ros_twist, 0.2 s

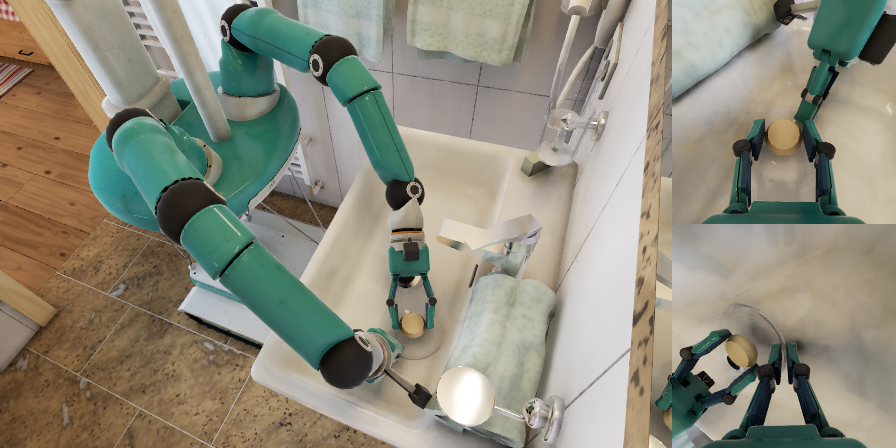R 622 -328 29, 10 46 -88, -27 -84 -46, 6. L 638 -272 54, 34 -80 -50, -93 -37 -3, 48. Camera 736 -598 797, -34 51 -79, 90 41 -12

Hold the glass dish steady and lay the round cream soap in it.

right_twist: {linear: {x: 0.000, y: 0.000, z: 0.000}, angular: {x: 0.00, y: 0.00, z: 0.00}}
right_gripper: {position: 0.000}
left_twist: {linear: {x: 0.001, y: -0.001, z: -0.013}, angular: {x: 0.00, y: 0.00, z: 0.00}}
left_gripper: {position: 0.043}
